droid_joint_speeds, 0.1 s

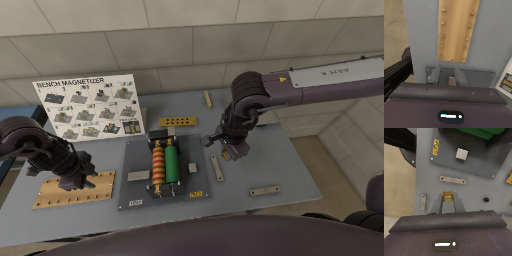R joints 109 44 -116 128 -72 3 61, 363 -158 1005, 0 -1 -100, 94 34 0, 25. L joints 108 77 -128 123 -70 -8 -136, 349 328 943, 0 0 -100, 100 2 0, 33. Torso joints 809. Base. Camera 128 -8 1511, 58 -7 -81, -12 -99 0

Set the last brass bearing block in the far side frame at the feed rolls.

[-0.01, -0.74, 0.35, 0.01, -0.04, 0.23, 1.18, 0.82, 0.01, 0.00, 0.00, 0.01, -0.01, 0.00, 0.00, 0.70, -0.003, 0.000, 0.000, 0.00]
